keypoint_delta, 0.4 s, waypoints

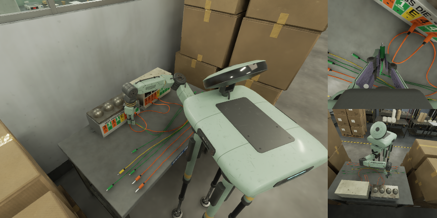R -186 814 789, -5 100 1, 19 0 98, 11. Base. Camera 952, 2 67 75, 100 -3 0

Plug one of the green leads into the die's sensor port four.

R507549592497500518507500492 B500500500
